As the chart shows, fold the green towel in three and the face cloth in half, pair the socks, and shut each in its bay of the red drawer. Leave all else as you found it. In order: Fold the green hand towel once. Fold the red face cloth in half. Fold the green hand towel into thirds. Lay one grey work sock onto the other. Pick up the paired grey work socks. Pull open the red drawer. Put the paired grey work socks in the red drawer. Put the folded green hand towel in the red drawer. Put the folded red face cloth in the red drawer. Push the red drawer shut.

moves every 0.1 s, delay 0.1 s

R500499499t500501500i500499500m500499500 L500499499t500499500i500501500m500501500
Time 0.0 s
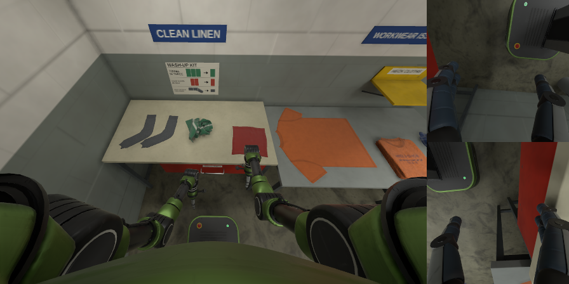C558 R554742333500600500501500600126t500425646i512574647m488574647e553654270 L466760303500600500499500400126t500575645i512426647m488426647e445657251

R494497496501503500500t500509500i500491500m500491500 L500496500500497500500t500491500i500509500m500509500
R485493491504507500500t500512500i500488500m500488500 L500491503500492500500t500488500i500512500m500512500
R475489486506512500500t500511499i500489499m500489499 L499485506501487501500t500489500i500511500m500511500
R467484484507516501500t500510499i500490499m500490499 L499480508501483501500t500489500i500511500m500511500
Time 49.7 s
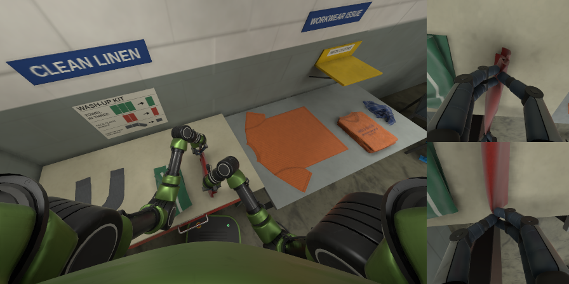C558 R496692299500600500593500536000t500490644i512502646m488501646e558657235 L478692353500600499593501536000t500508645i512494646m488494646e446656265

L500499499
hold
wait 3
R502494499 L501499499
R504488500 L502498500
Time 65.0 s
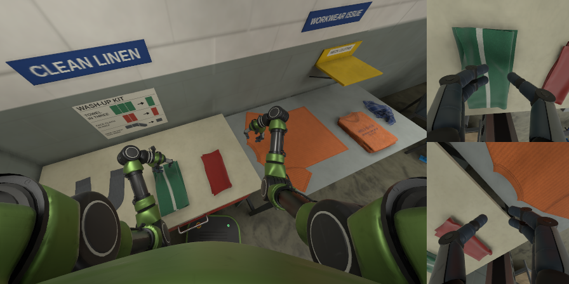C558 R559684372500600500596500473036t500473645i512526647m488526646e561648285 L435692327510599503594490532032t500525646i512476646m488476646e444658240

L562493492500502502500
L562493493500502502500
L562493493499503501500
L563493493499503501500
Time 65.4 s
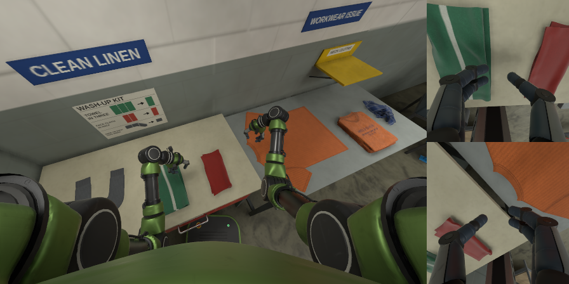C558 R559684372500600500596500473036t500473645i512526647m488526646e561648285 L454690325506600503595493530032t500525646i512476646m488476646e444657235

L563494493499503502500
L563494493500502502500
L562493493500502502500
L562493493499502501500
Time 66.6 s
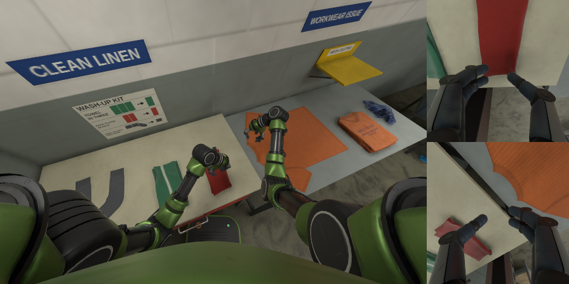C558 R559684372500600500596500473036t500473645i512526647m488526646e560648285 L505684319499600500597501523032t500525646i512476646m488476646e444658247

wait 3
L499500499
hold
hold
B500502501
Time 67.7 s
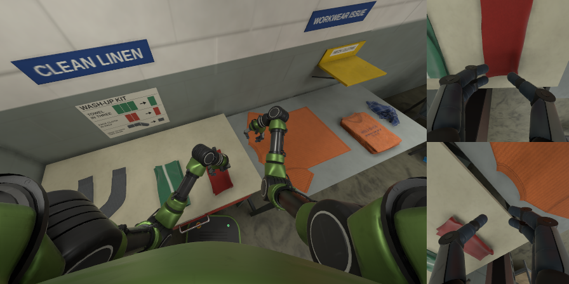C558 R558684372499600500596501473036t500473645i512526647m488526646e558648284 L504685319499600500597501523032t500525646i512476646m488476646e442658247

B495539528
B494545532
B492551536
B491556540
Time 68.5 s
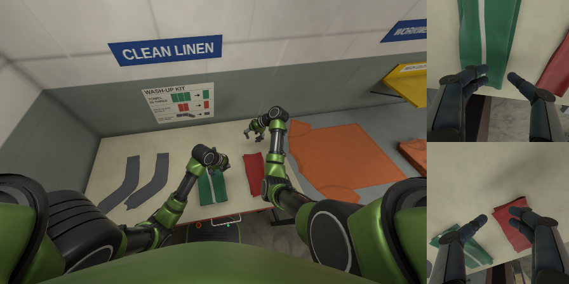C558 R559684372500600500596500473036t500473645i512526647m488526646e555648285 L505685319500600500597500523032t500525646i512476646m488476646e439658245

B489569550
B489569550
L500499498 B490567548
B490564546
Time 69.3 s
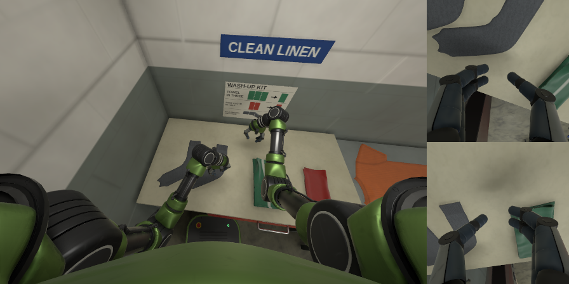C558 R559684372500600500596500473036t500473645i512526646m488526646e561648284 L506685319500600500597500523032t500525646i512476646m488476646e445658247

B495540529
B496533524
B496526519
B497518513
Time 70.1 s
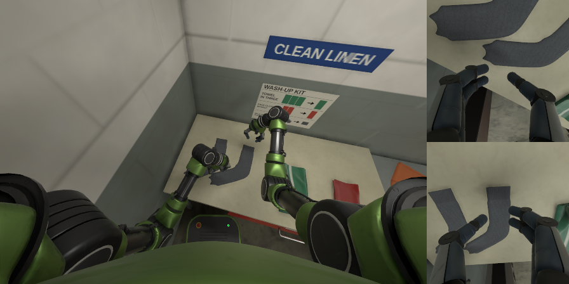C558 R560684372500600500596500473036t500473645i512526646m488526646e562648285 L506685320500600500597500523032t500525646i512476646m488476646e445658247

hold
hold
hold
R499501499 L499501499
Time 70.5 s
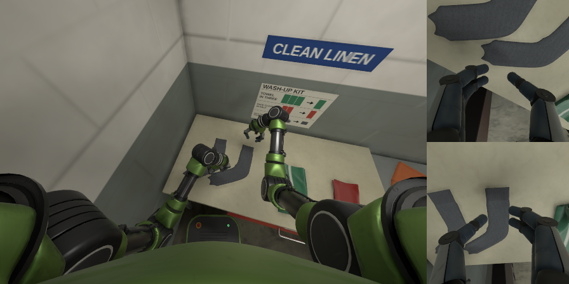C558 R559684372500600500596500473036t500473645i512526647m488526646e560648284 L505685319500600500597500523032t500525646i512476646m488476646e443658247

R500508499e500508501 L500508499e501508501
R500516499e500517501 L500516500e501517501
R500522499e500523501 L500523499e501524501
R499522500e500524502 L499523499e501525501
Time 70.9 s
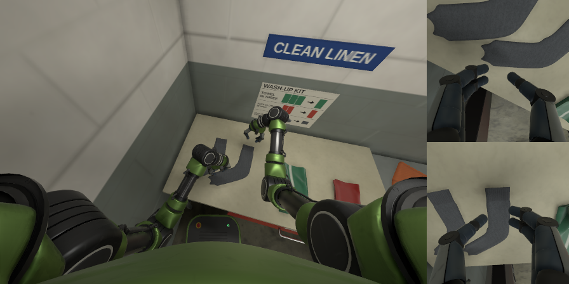C558 R559685372500600500596500473036t500473645i512526647m488526646e561648285 L505685320500600500597500523032t500525646i512476646m488476646e444658247

R499518499e500519502 L499518499e501520501
R499509499
hold
hold
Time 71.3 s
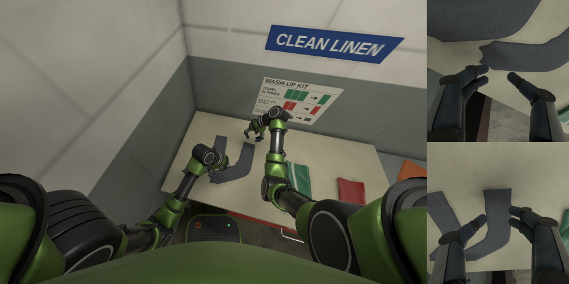C558 R559684372500600500596500473036t500473645i512526646m488526646e561648284 L505684319500600500597500523032t500525646i512476646m488476646e444658247

hold
hold
R500512501500501500500 L497513501
R500526504 L494526503
R500538506500502500500 L492537504
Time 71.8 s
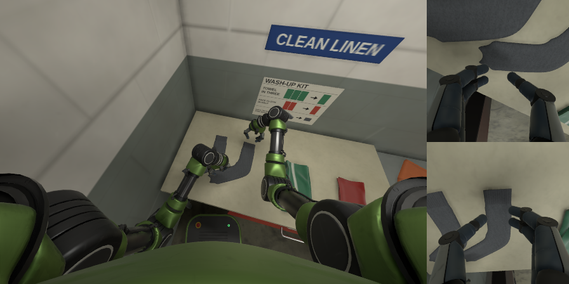C558 R559687373500600500596500472036t500473645i512526647m488526646e560648285 L505687320500600500597501523032t500525646i512476646m488476646e443658246

R501542506 L492541504
R501540505501502499500 L493540502
R500535503 L495536501
R499527500 L497527500
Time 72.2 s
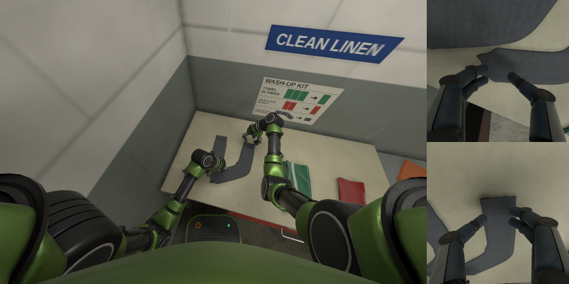C558 R560700375500600499595500470036t500473645i512526646m488526646e561648285 L502700321500600499597501523032t500525646i512476646m488476646e442658244

R499520499 L498520499
R500511499 L499511499
hold
R500500499
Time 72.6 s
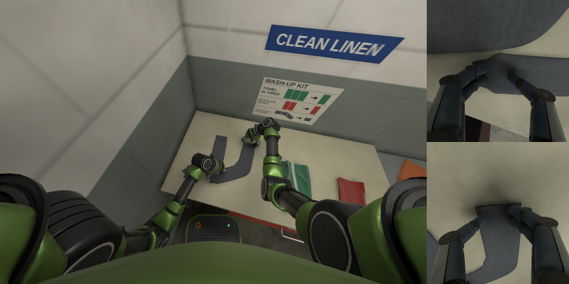C558 R559708375500600500595500470036t500473645i512526646m488526646e560648285 L502708322500600500597501523032t500525646i512476646m488476646e441658243

hold
hold
R499500499t500504500i500495500m500495500 Lt500495500i500504500m500504500
R499501499 L500501499
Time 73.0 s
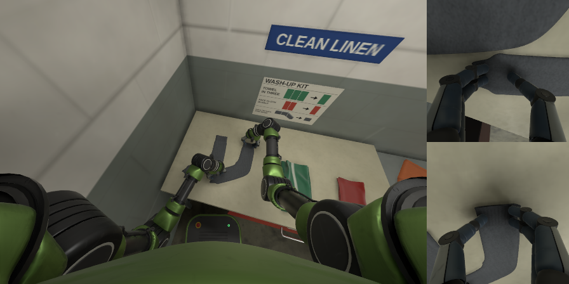C558 R560708375501600500595500470036t500473645i512526646m488526646e560648285 L502708322500600500597500523032t500525645i512476646m488477646e441658243

R499502499t500504500 L500502499t500495500i500504500m500504500
Rt500504500i500495500m500495500 Lt500495500i500504500m500504500
Rt500504500 L499502499t500495500i500504500m500504500
R500502499t500504500i500496500m500496500 Lt500495500i500504500m500504500
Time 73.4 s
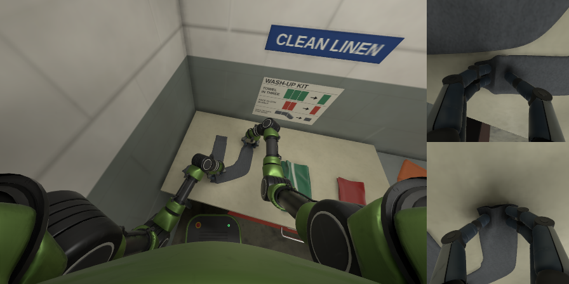C558 R559709376500600500595500470024t500478645i512520646m488520646e560648285 L502708322500600500597500523020t500519645i512481646m488481646e441658243

Rt500504500i500496500m500496500 Lt500496500i500504500m500504500
Rt500504500i500496500m500496500 L499503499t500496500i500504500m500504500
Rt500504500i500496500m500496500 Lt500496500i500504500m500504500
Rt500504501i500496501m500496501 L499502499t500496500i500504500m500504500
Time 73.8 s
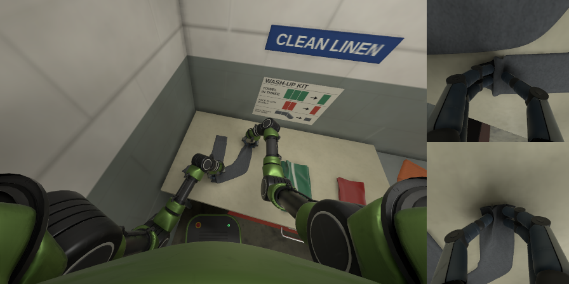C558 R560709376500600500595500470016t500483645i512516646m488516646e561648285 L502709322500600500597500523011t500514645i512485646m488486646e442658243

Ri500496501m500496501 Lt500496501i500504501m500504501
R500503499t500504500i500496500m500496500 Li500504501m500504501
R500503499t500505500i500495500m500494500 Lt500496500i500504500m500505500
Rt500505500i500495500m500494500 Lt500495500i500506500m500506500
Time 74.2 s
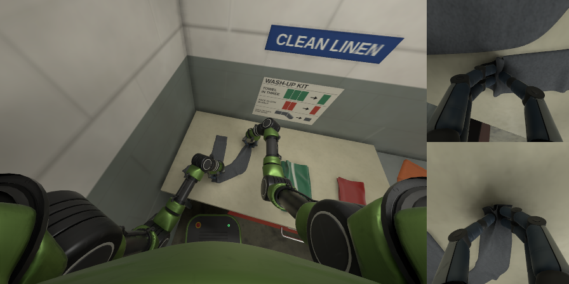C558 R560708376500600501595500470008t500486646i512512647m488511647e561648286 L502708322500600500597500523002t500509646i512490647m488490647e442658244

Rt500505500i500495500m500495500 Lt500495500m500506500
R500502498t500505500i500495500m500495500 L499503499500500500500t500500499i500506500m500506500
Rt500501500i500495500m500494500 L499503499t500500499i500507499m500507499
Ri500494499m500493499 Lt500494498i500505498m500506498
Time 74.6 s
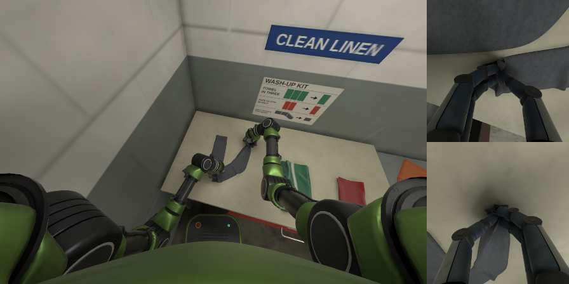C558 R560708376500600501595500470000t500491646i512507647m488506648e561648286 L502708322500600500597500523000t500509646i512493648m488494648e442658244

Rt500503499i500497499m500497499 L500502499t500484493i500510494m500511494
Rt500513495i500492496m500492496 Lt500476488i500516491m500517491
Rt500521490i500486493m500486492 Lt500474485i500518490m500519489
R499502499t500525486i500482490m500481490 Lt500475486
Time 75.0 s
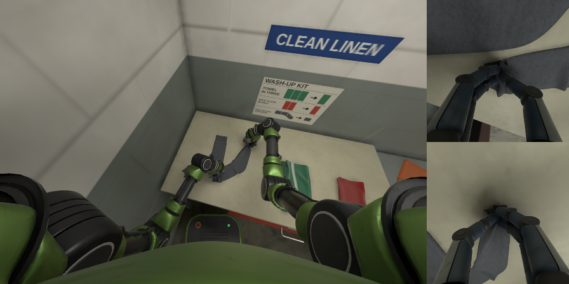C558 R560708376500600500595500470000t500491646i512505647m488504647e561648286 L502708322500600500597500523000t500508646i512495646m488495647e441658243

Rm500481490
L500502499
hold
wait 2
R496488500 L495488499
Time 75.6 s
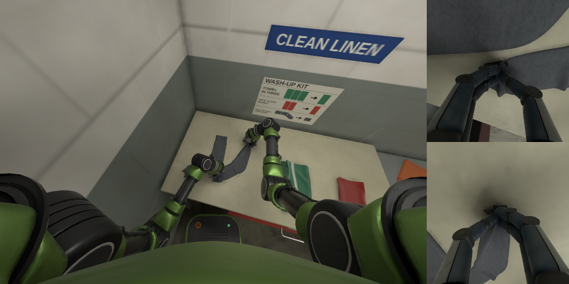C558 R560708376500600500595500470000t500492646i512505647m488504647e561648286 L502708322500600500597500523000t500507645i512495646m488495647e442658243

R490473502500499500500 L491474500500499500500
R479460506500498500500 L482461503500498500500
R469456508500498500500 L473457504500497500500
R457465512500497500500 L462465506500496500500
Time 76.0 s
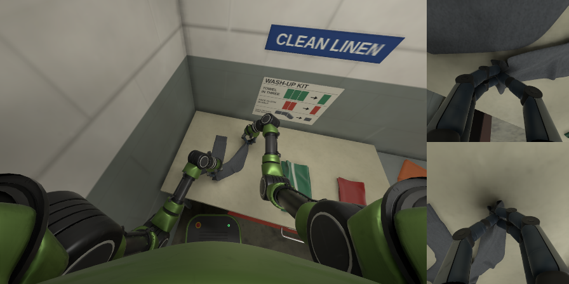C558 R553697378500600500596500471000t500492645i512505647m488504647e558647287 L496697323500600500597500525000t500507645i512495646m488495647e441658242

R449478515500496500500 L455478507500496500500
R444494517500496500500 L452496508500496501500
R445507517500496500500 L452508509500496501500
R448517516500496501500 L455518508500496501500
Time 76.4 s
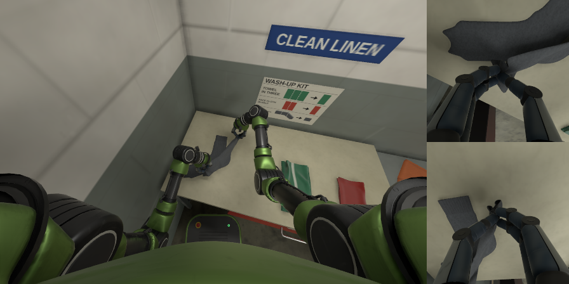C558 R534693384501600500597499476000t500492645i512505647m488504647e552643293 L480693326501600500595499530000t500507645i512495646m488495647e441658239

R451522515500496501500 L458523507500496501500
R456524513500497501500 L462525506500496501500
R460523511501497500500 L466523506
R468519509 L472520504500498500500
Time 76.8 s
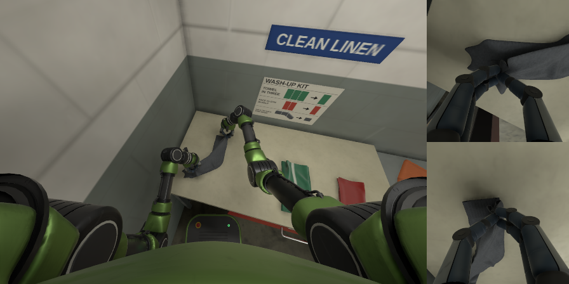C558 R518701389500600499598499480000t500492645i512505647m488504647e546638300 L466701329500600500594500535000t500507645i512495646m488495647e442657237

R476514506501498500500 L479515503500498500500
R487508503 L488509501
hold
hold
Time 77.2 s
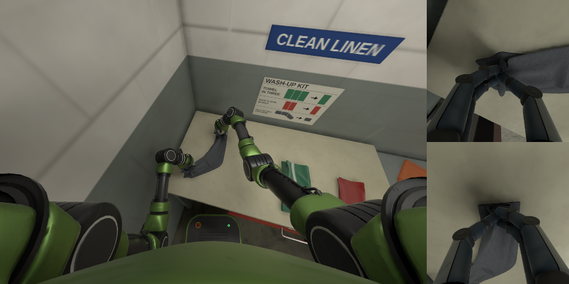C558 R512705391501600500598499482000t500492645i512505647m488504647e543635303 L460706330501600500593499536000t500507645i512495646m488495647e443657237

hold
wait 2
Rt500520489i500486492m500486492 Lt500480489i500514493m500516492
Rt500504496i500501497m500501497 Lt500497496i500498498m500499497
Rt500485500i500518500m500517500 Lt500517500i500482500m500483499
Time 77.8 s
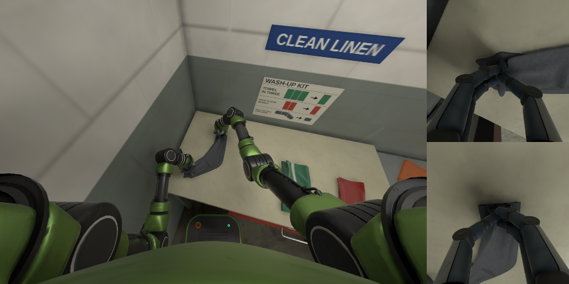C558 R512705391501600500598499482000t500492645i512505646m488504647e543635304 L460706330500600500593500536000t500507645i512495646m488495647e443657237

R500499499t500478500i500519500m500523500 Lt500525501i500476501m500476500
Rt500478501i500521501m500523501 Lt500524501i500477501m500477501
Rt500489500i500512500m500513500 Lt500512500i500487500m500487500
Ri500506500m500505500
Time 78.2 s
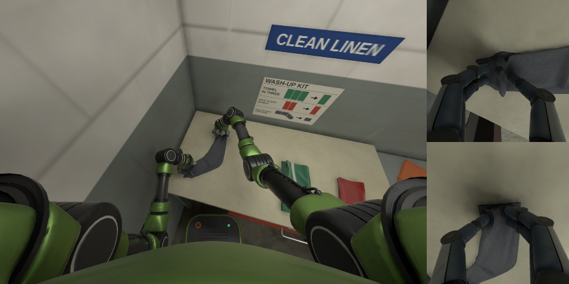C558 R511705391501600500598499482033t500473645i512523646m488524647e543635304 L460706330500600500593500536037t500529646i512474647m488474647e443657237

hold
R500500498 L501500500
L503500501
R500502497 L505501503
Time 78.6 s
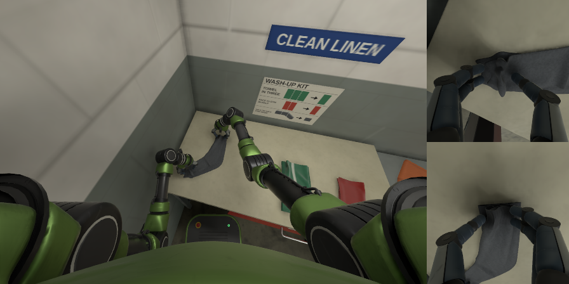C558 R511706391501600500598499482042t500470645i512529646m488529647e543635304 L460706330500600500593500536046t500532645i512469646m488469646e443657238

R500503497 L506502504
R500504497 L505504504
R500504497 L504504502
R500503498 L503503501
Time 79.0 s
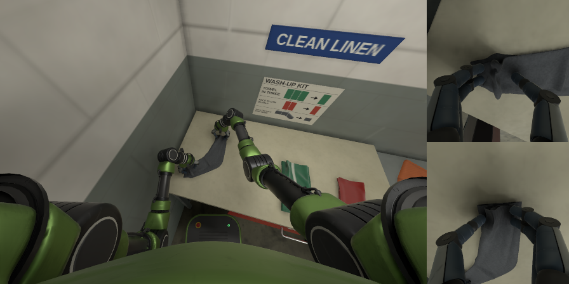C558 R511707391501600500598499482042t500470645i512529646m488529647e543635303 L462707332500600500593500536046t500532645i512469646m488469646e443658239

R500502498
hold
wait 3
L501500498
hold
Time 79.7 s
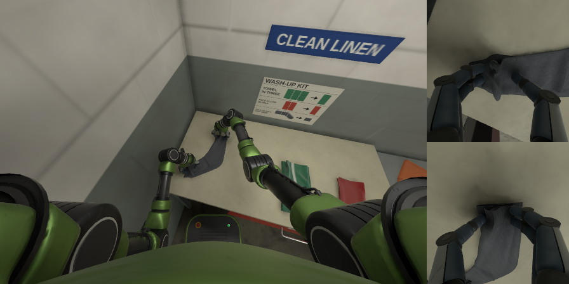C558 R511708390501600500598499482042t500470645i512529646m488529647e543635303 L463708332500600500593500536046t500532645i512469646m488469646e443658239

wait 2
Rt500503500i500497500m500496500 Lt500496500i500504500m500504500
R500500499t500504500i500496500m500495500 L500501499t500495500
R500501499i500496500m500495500 L500502499t500495500i500505500m500504500
R500501499t500504500i500496500m500495500 L500503499t500495500i500505500m500504500
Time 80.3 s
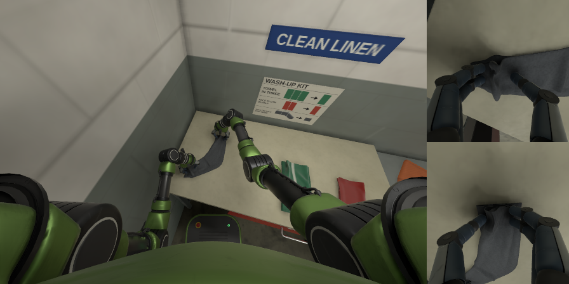C558 R511708390501600500598499482037t500472645i512527646m488526647e543635303 L463708332500600500593500536041t500530645i512471646m488472646e442658239

R500501499t500504500i500496500m500495500 L500503499t500495500i500505500m500504500
R500501499t500504500m500495500 Lt500495500i500504500m500504500
R500502499t500504500i500496500m500495500 Lt500495500i500504500m500504500
Rt500504500m500495500 Lt500495500i500504500m500504500
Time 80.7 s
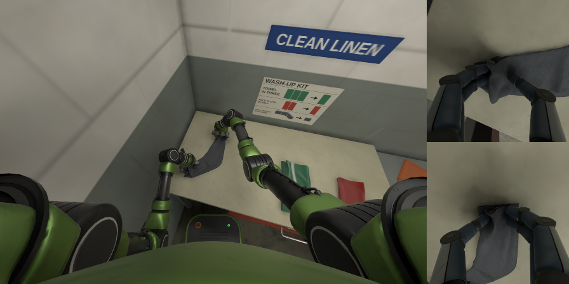C558 R511708391501600500598499482028t500476645i512522646m488521646e543635304 L463708332501600500593499536032t500525645i512476646m488476646e442658239

Rt500504500i500497500m500495500 Lt500495500i500504500m500504500
Rt500504500i500497501m500496500 Lt500496500i500504500m500504500
Rt500504500i500497501m500496500 Lt500496500i500504500m500504500
R500502499t500504500i500497501m500496500 Lt500496500i500504500m500504500
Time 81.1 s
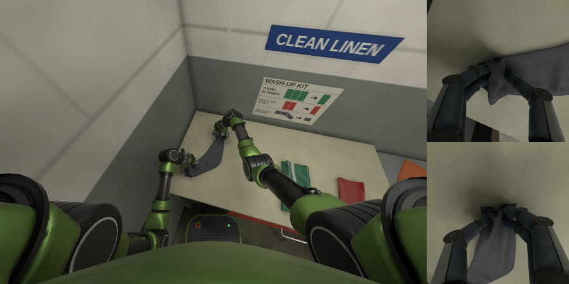C558 R511708391501600500598499482018t500481645i512518646m488515646e542635304 L463708332501600500593499536021t500520645i512481646m488481646e442658240

Rt500504500i500496500m500496500 Lt500496500i500504500m500504500
Rt500504500m500496500 Lt500496500i500504500m500504500
Rt500504500i500497500m500496500 Lt500496500i500504500m500504500
Rt500504500i500497501m500496500 Lt500496500i500504500m500504500
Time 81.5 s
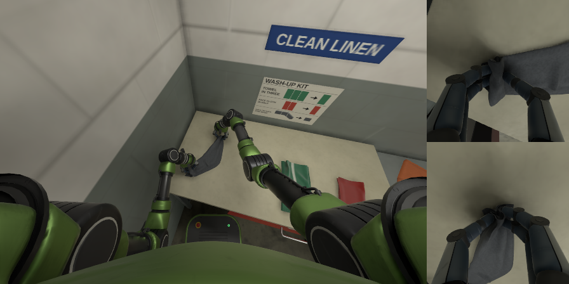C558 R511708391501600500598499482011t500485645i512514646m488512646e542635304 L463708332501600500593499536015t500517645i512484646m488485646e442658240

Rt500505500i500497501m500496500 Lt500496500i500504500m500504500
Rt500505500i500497501m500495500 Lt500501500i500505500m500504500
R501502498t500506500i500496500m500495500 Li500505500m500504500
Rt500502500i500495500m500494500 Li500505500m500505500
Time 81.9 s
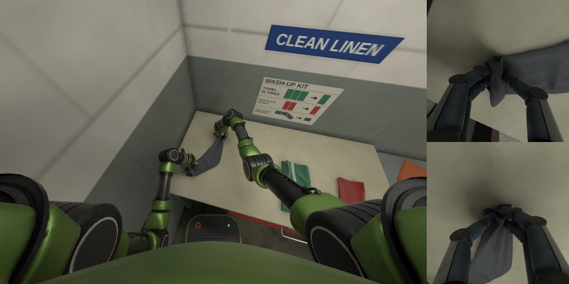C558 R511708391501600500598500482004t500488646i512512647m488508647e543635304 L463708332501600500593499536009t500515645i512488647m488490646e442658240

Rt500501499i500495500m500494499 L500502499i500505500m500505500
R500502498i500494500m500498499 Li500505500m500505500
Ri500494499 Li500506500m500505500
Ri500494500 Li500506500m500506500
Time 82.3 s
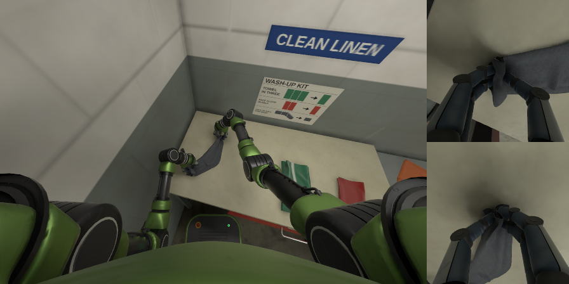C558 R511708391500600500598500482003t500487647i512509647m488506647e543635304 L463708332500600500593499536006t500516645i512492647m488494647e443658240

Rt500507497i500496498m500495498 Li500506499
Rt500516493i500490495m500488495 Lt500495499i500505498m500505498
Rt500524487i500484491m500482491 Lt500485495i500511495m500511494
R501502499t500525487i500482491m500481491 Lt500477490i500517491m500517490
Lt500476488i500518490m500518489
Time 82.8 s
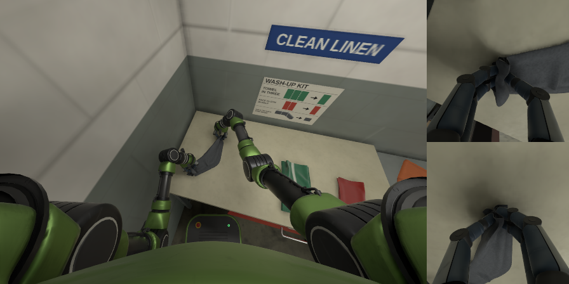C558 R511708391501600500598499482000t500489645i512506646m488505646e543635304 L463708332501600500593499536002t500516645i512497647m488497647e442658240

Rm500482491 Lm500518490
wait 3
L504489502500499501500
L509478505
L516466511500497500500t500478489
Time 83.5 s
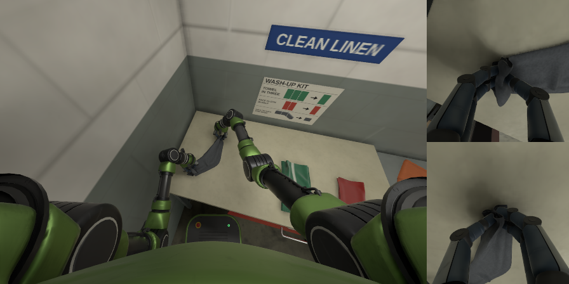C558 R511708391501600500598500482000t500489645i512506646m488505647e543635304 L464706333500600500593500537000t500515645i512498646m488498647e442658241

L523461515500496500500
L531463522500494500500
L538471525500493500500
L541483528500493500500
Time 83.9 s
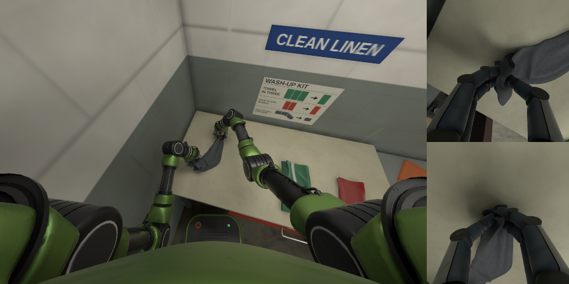C558 R511708391501600500598499482000t500489645i512506646m488505647e543635304 L472693339500600500591500542000t500515645i512498646m488498647e444658250

L541495528500493500500
L537507525500493500500
L531516521500494500500
R500502498 L523522516
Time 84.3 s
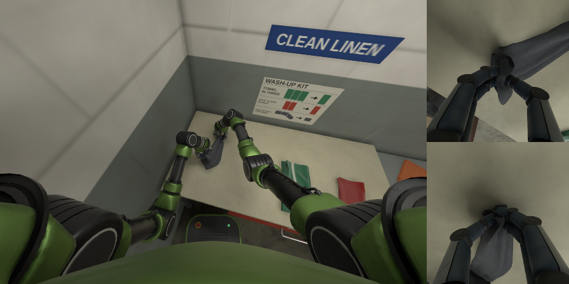C558 R511708391501600500598500482000t500489645i512506646m488505647e543635303 L487693349499600499587501550000t500515645i512498646m488498647e448656260

L517524511501497499500
L511523507
L507520504
L504512502501499500500
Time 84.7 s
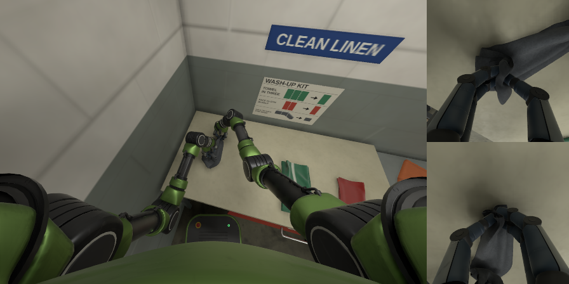C558 R511708390501600500598500482000t500489645i512506646m488505647e543635303 L492700353500600499585501553000t500515645i512498646m488498647e449656263

hold
hold
hold
hold
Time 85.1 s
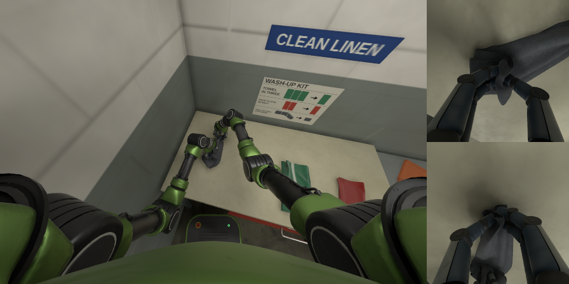C558 R511708391501600500598500482000t500489645i512506646m488505647e543635303 L493703353500600500585500553000t500515645i512498646m488498647e449656263

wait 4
Lt500482492i500511494m500513493
Lt500496497i500495499m500496498
Lt500512500i500482500m500484499
Lt500517501i500478501m500479500
Lt500518502i500476501m500476501
Lt500508501i500485501m500485501
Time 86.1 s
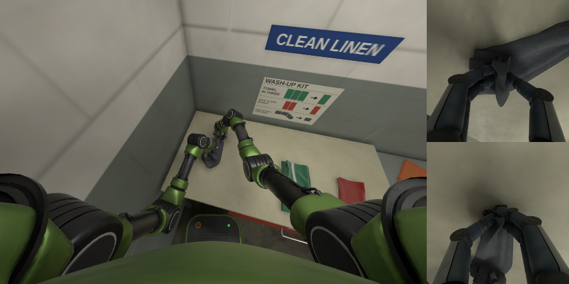C558 R511708390501600500598500482000t500489645i512506646m488505647e543635303 L493703353500600500585500553029t500527645i512480646m488481646e449656263

Li500493500
Lm500498500
L499492499
L497481498
